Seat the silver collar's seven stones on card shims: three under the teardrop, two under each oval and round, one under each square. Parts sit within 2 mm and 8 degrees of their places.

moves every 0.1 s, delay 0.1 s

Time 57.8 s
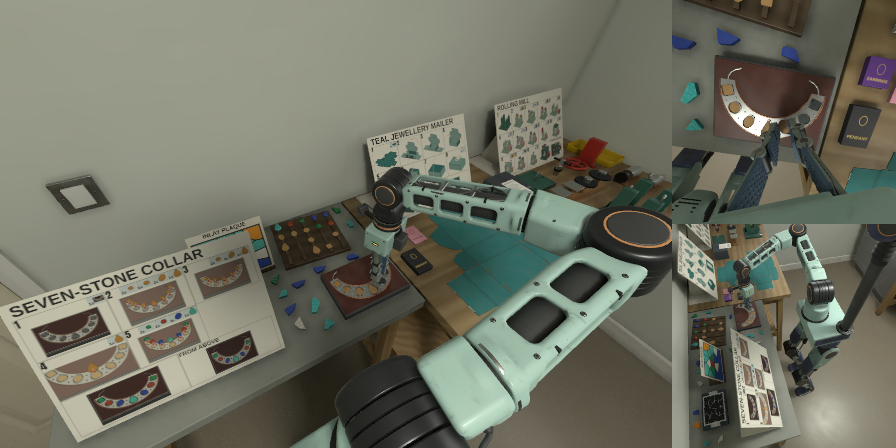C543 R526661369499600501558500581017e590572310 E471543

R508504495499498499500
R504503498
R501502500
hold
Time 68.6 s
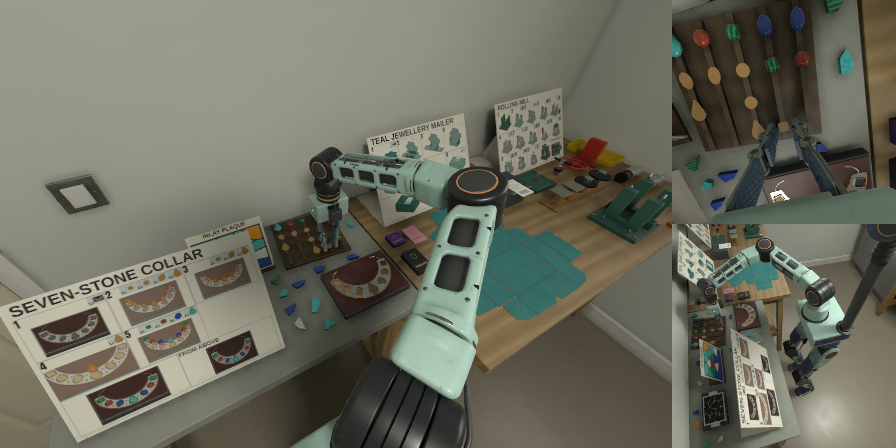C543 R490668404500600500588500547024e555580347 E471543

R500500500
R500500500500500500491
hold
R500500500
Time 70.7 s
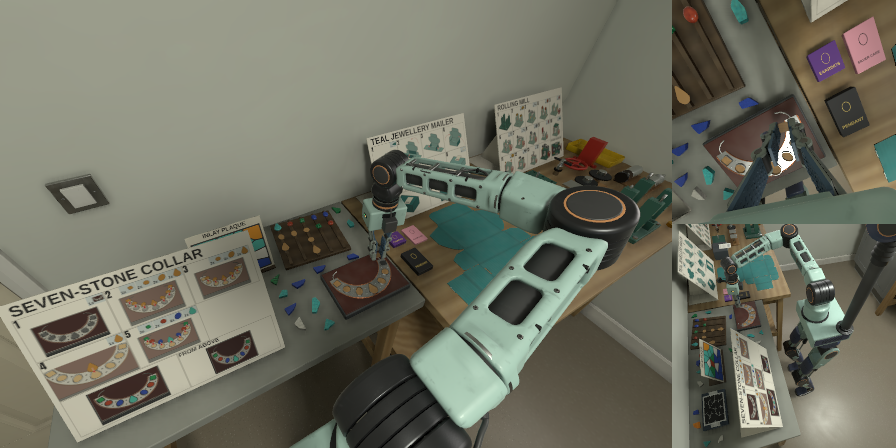C543 R528661386500600501597500524016e584571319 E471543

R507504497
R503503499
R501502500
R500501500
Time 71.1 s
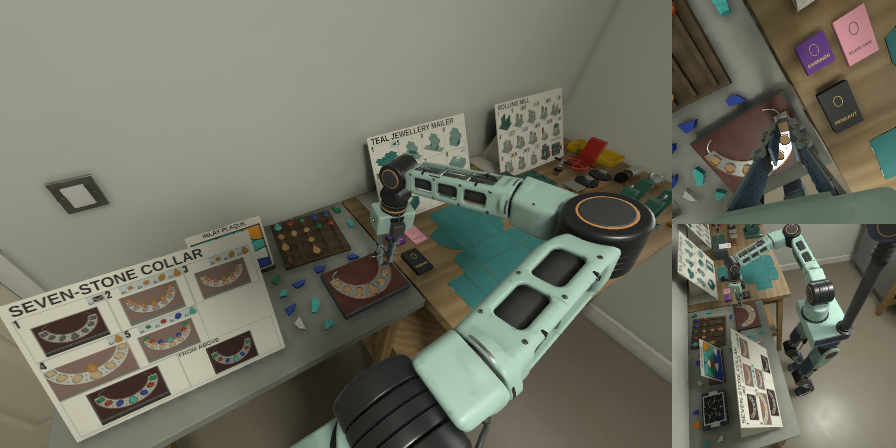C543 R530662385500600500597500523016e584572318 E471543

hold
hold
R500503500
R500506500
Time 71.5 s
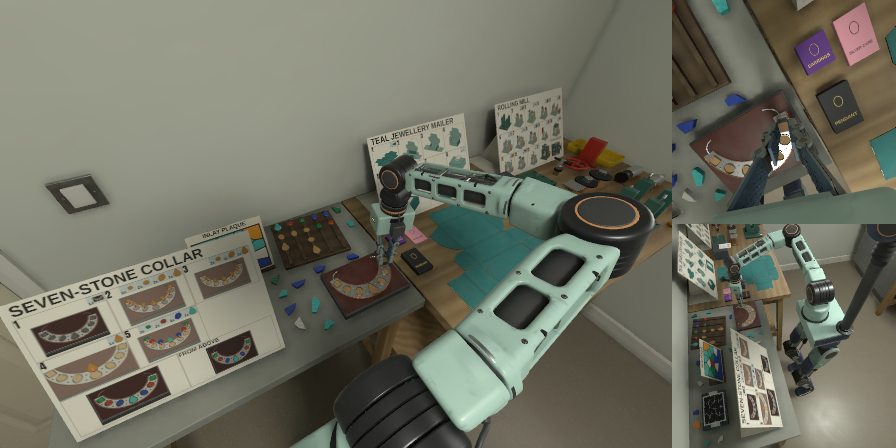C543 R530663385500600500597500523016e584572319 E471543

R500506500
R500503500500501500505
R500501500
hold
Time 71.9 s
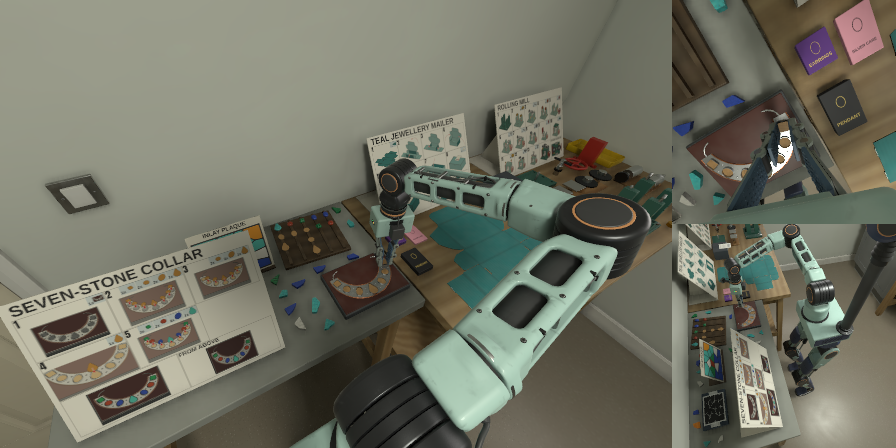C543 R530664385500600500597500522021e584573319 E471543

hold
hold
R500496500
R499492500e501500499
R494490503500499500500
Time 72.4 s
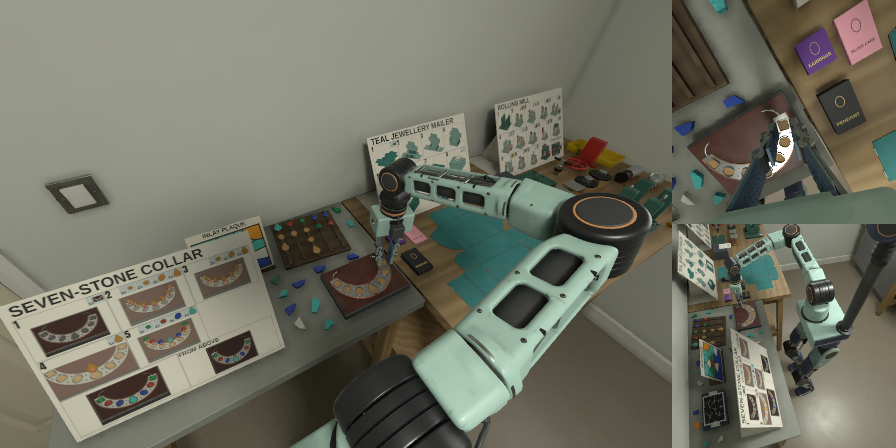C543 R530663385500600500597500522021e584573319 E471543

R487490506500498500505
R477492511500498500500
R468494515500498500500
R460496519500496500500e474502530
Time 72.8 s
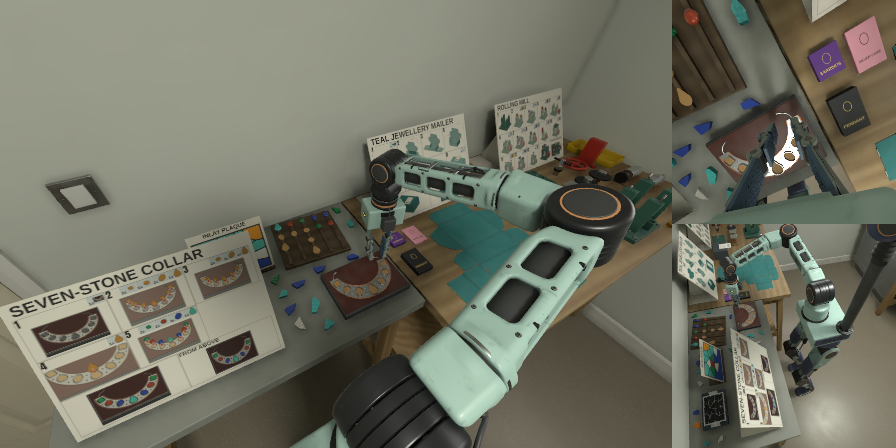C543 R518659391500600500597500526026e578571326 E471543

R455499521500496500500e471507532
R452500522501496500500e467506532
R453500522501496500500e465505530
R452500522501496500500e462506529
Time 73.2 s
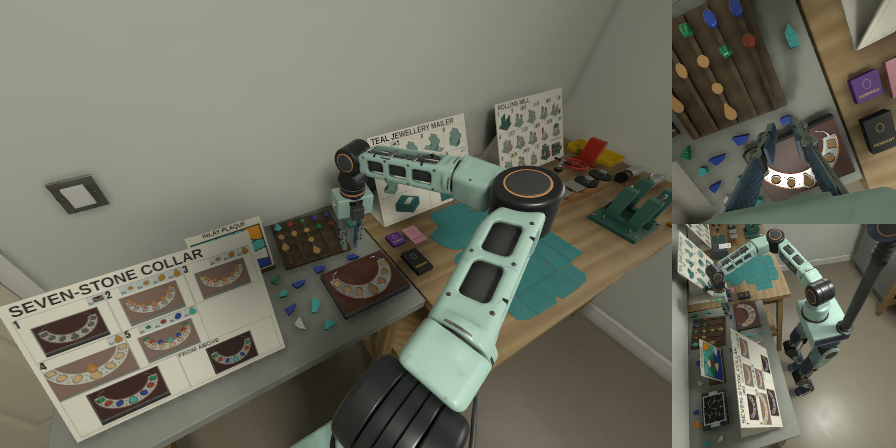C543 R500659399500600500595500531026e564574340 E471543

R454501521501496501500e463507525
R459502519501496501500e465507521
R466504516501497500500e470507516
R473506512501498500500
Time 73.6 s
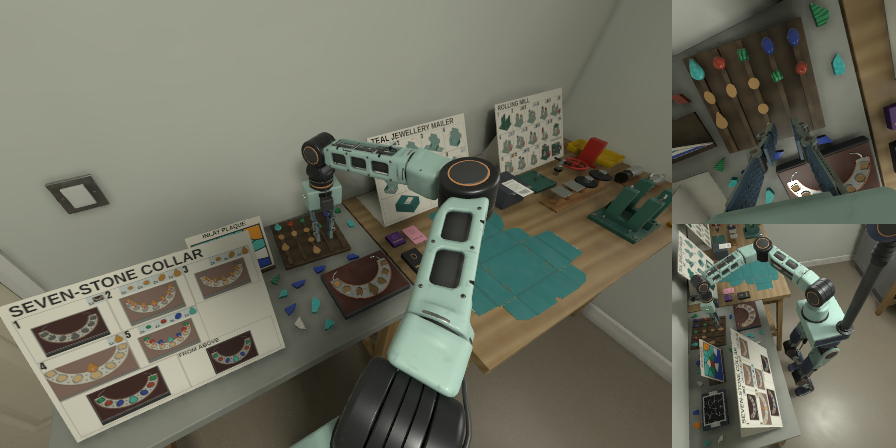C543 R480660408501600500593500537026e547577350 E471543

R480507510
R487506507501499501500
R493506504
R498504501
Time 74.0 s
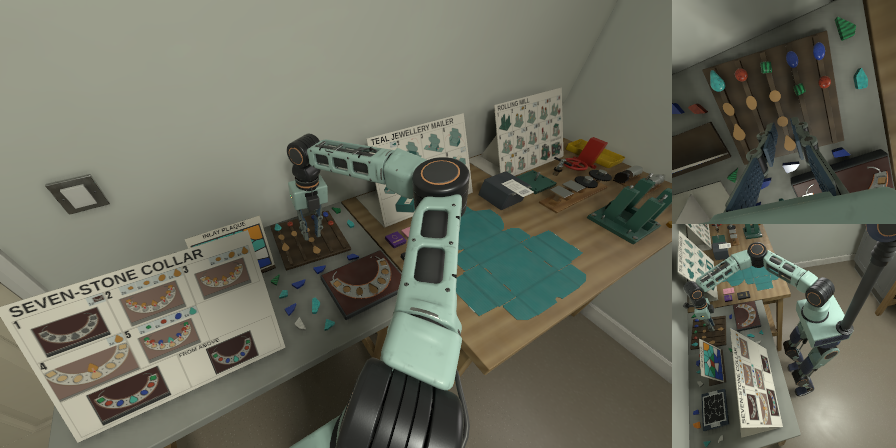C543 R475663411500600500593500538026e541579353 E471543

R499503500500500500500
hold
hold
hold
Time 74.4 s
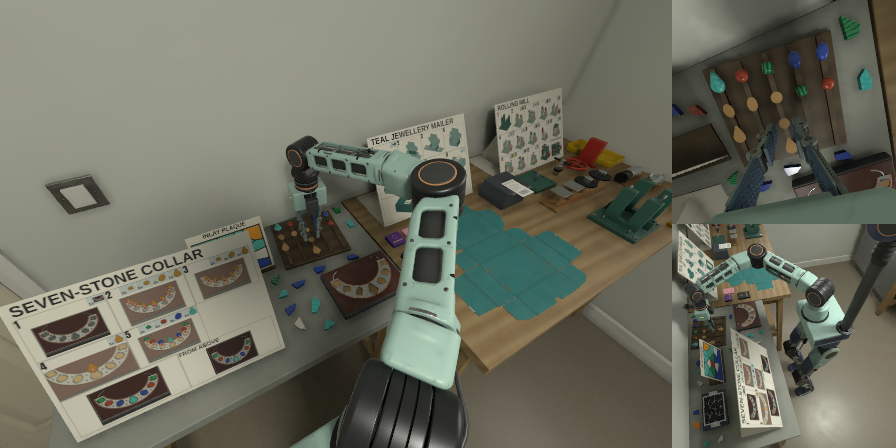C543 R475664411500600500593500538026e541579353 E471543

R501505500
R501510501
R500510501
R500507500
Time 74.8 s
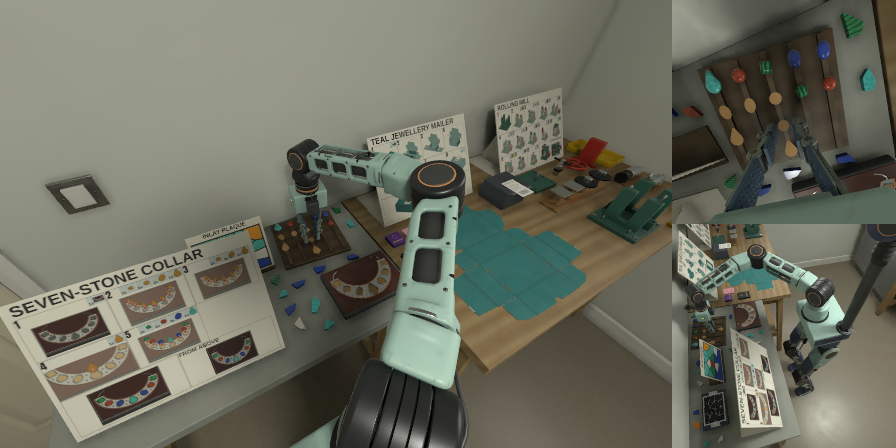C543 R475667411500600500593500538026e541581353 E471543

R500504499
hold
hold
R500500500500500500492
hold
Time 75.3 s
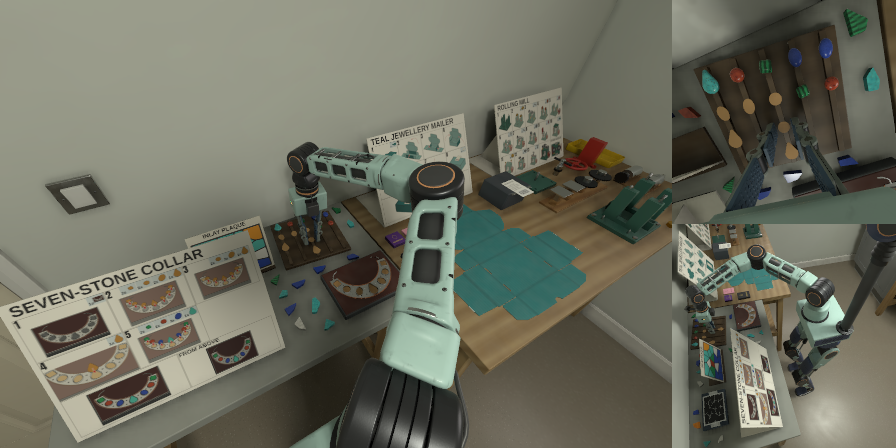C543 R475668411500600500592500538023e541581353 E471543

hold
hold
R500500500500500500497
hold
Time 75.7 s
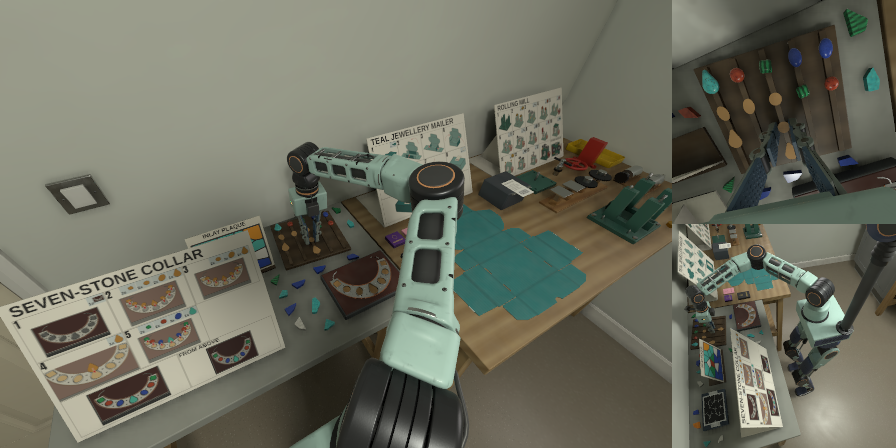C543 R475668411500600500592500538019e541581353 E471543

R500499500500500500496
R500494500500500500509e501501500
R500489499500499500500
R503487495
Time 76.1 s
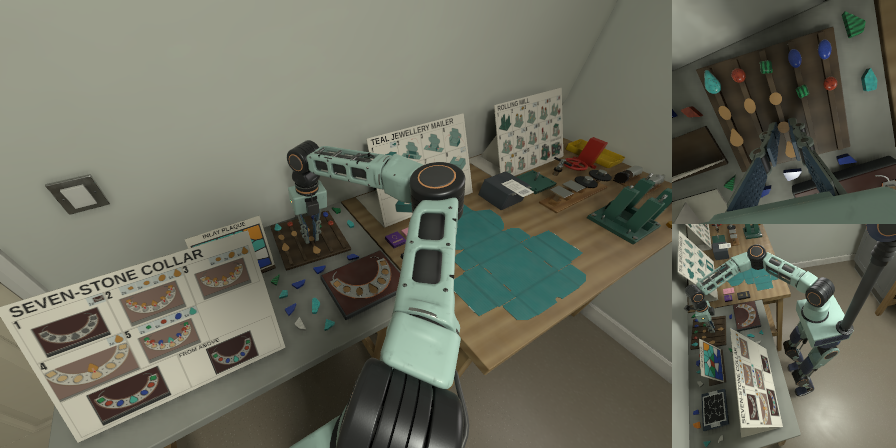C543 R475665410500600500592500539019e541581353 E471543

R507485489500498500500
R512485480500497500500
R516489472500495500500e527489486
R519494465499494500500e531492483
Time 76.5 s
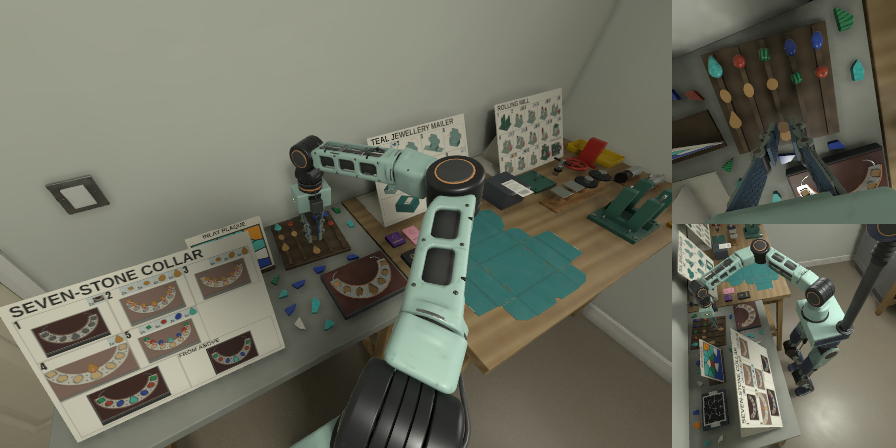C543 R481659400500600501590500544019e550575349 E471543

R522498461499494500500e532493481
R523500460499494500500e532493479
R523501459499493500500e530494478
R522501459498493499500e528494477
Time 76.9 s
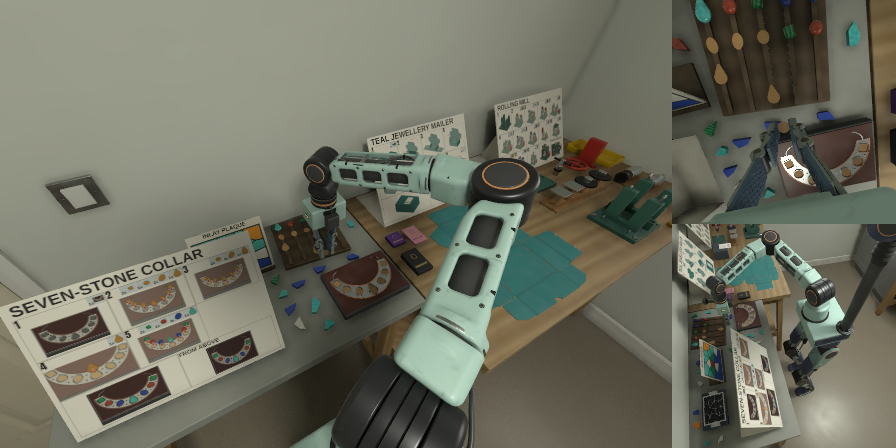C543 R490659385499600502586500552019e565572339 E471543

R523501459498493499500e528494475
R520502464499494500500e524496477
R517504470499495500500e518498481
R513505477499496500500e515500484
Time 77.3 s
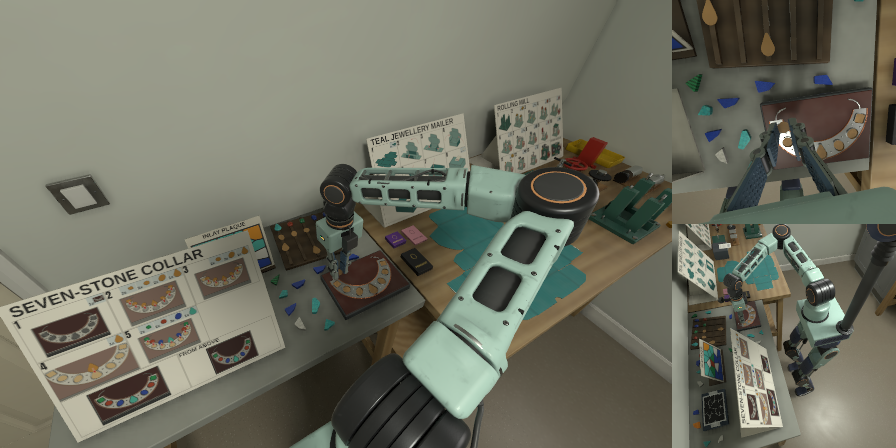C543 R500660367500600501580500560019e576569328 E471543

R510505482499497500500e509501489
R507505488e506501493
R504504494e503502497
R502503497
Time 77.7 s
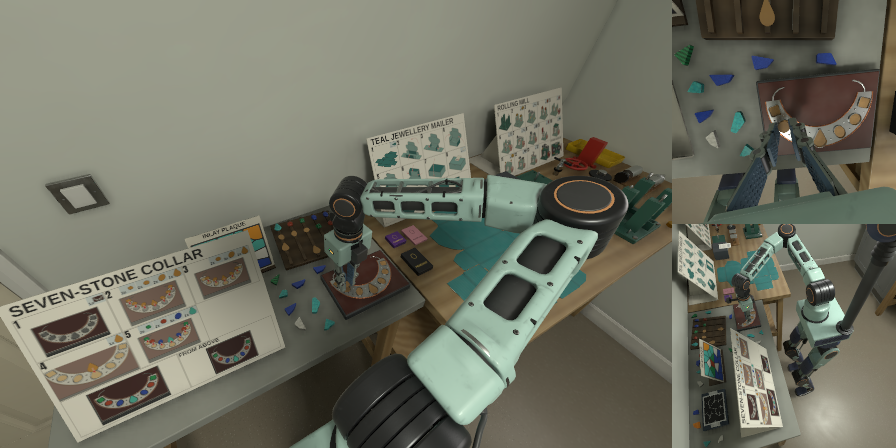C543 R502662363500600500579500561019e579570324 E471543

R501502499
R500501500
hold
hold
R500503500
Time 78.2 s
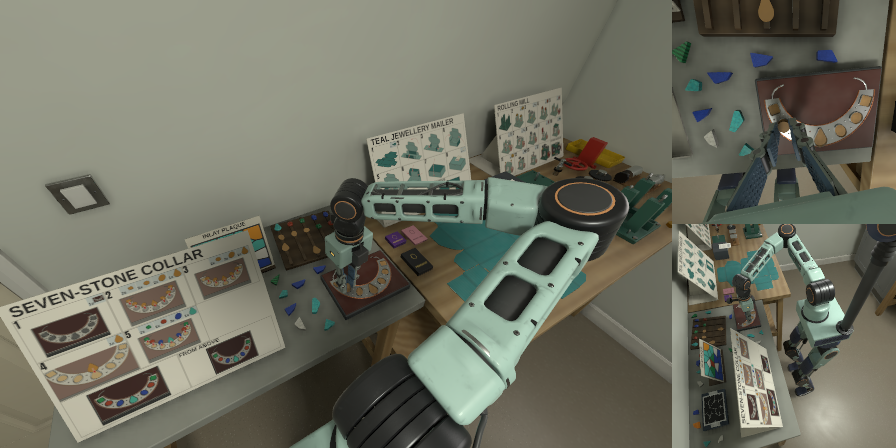C543 R502662362500600500579500561019e579570324 E471543

R501505499
R501505499
R500503500500500500510
R499501500500500500505
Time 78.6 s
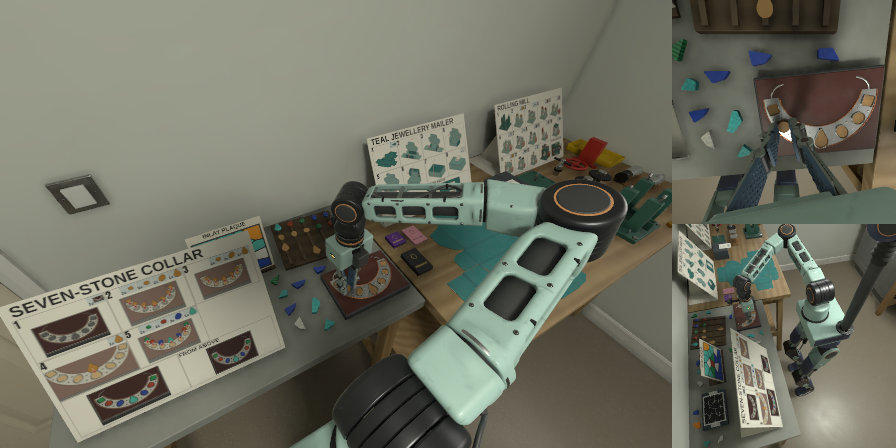C543 R502664362500600500579500561025e579571325 E471543

hold
R500500500
R500499500
R500496500
R500492501
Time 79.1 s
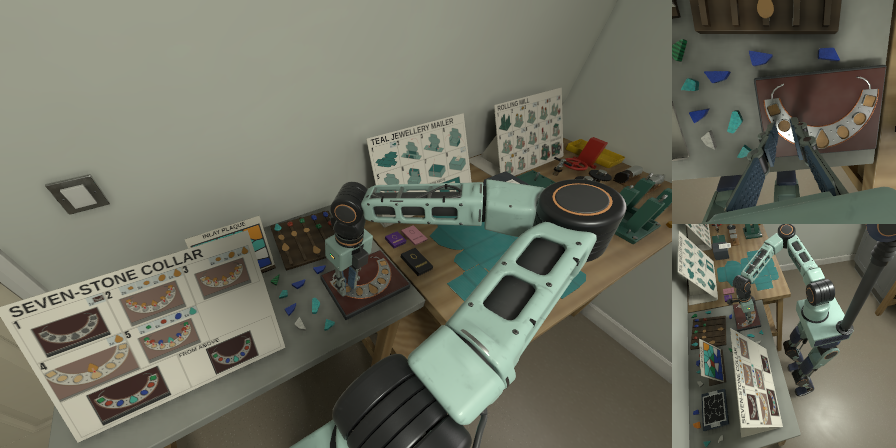C543 R502664362500600500579500561024e579570324 E471543

R497491505
R492491511500502500500e491499509
R485493520500504500500e486501516
R479495527500505500500e477502524
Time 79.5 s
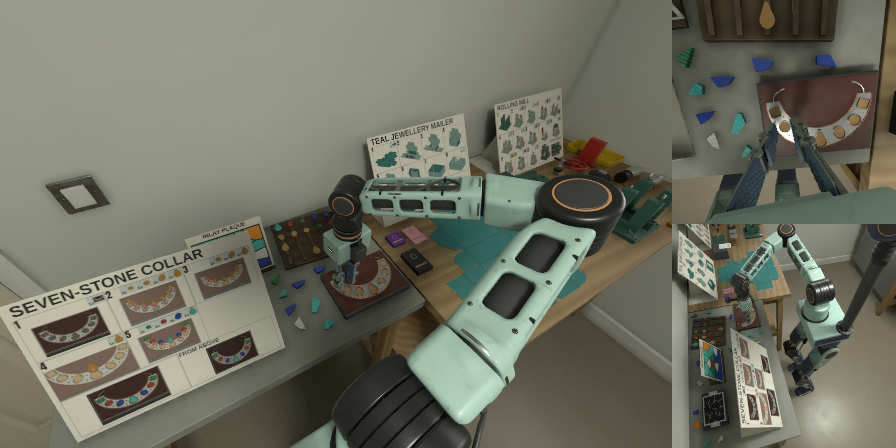C543 R499659367500600500581500559024e576569328 E471543

R474497534500506500500e472503528
R471499537500506500500e468505529
R470500539500507500500e466506528
R470500540501507500500e466506525
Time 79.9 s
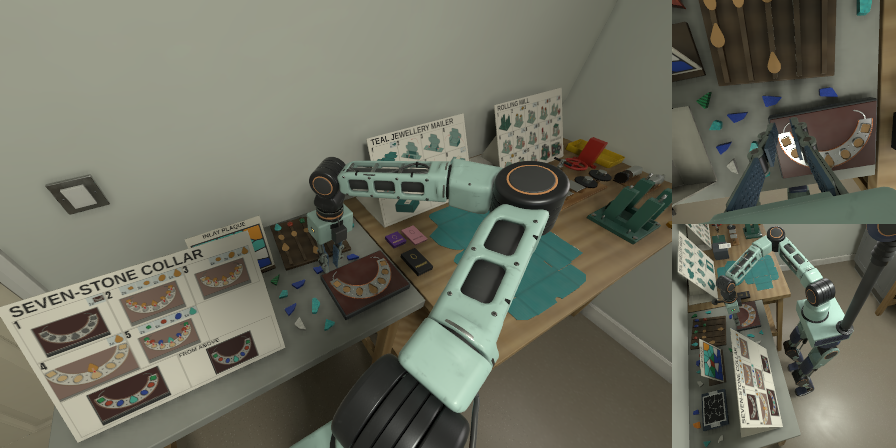C543 R487659383500600499586501551024e562572341 E471543

R470499540501507500500e465507523
R471499539501507500500e464509521
R471500539501507500500e462509519
R471500539502507500500e461509517
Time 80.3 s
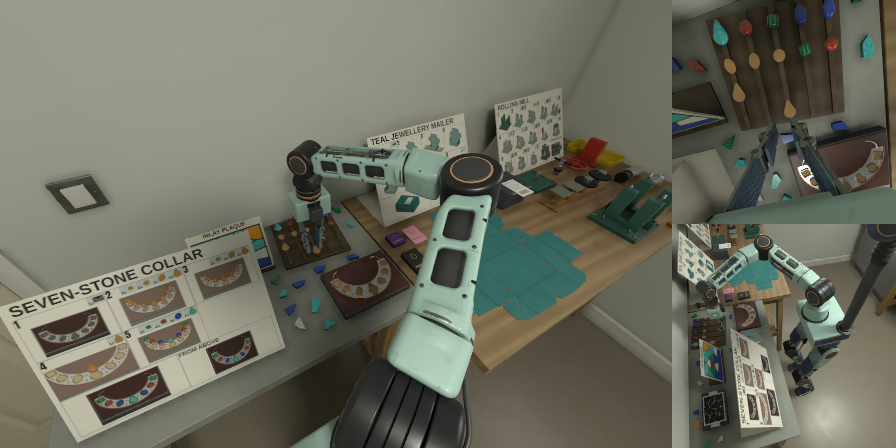C543 R473658401500600499591500541024e544575351 E471543

R474502535502506501500
R478505529501505501500
R483506523501504500500
R488507517502503500500
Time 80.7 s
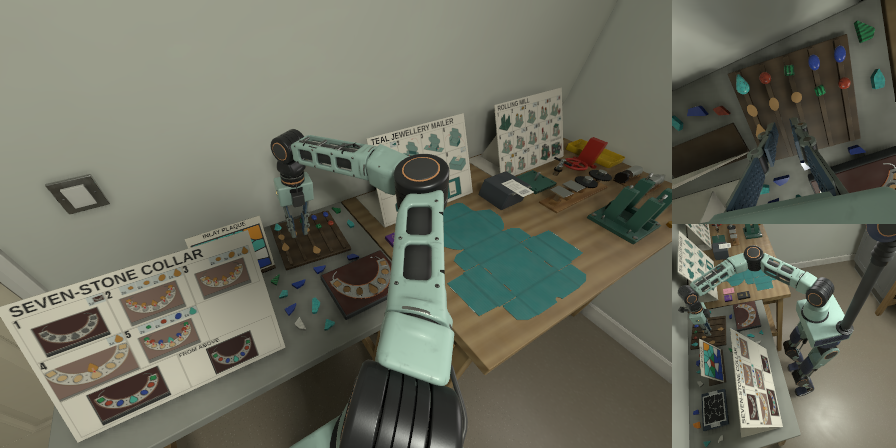C543 R464660413500600499594501534024e528579356 E471543

R492507512502502500500
R496506508
R498505504501501500500
hold
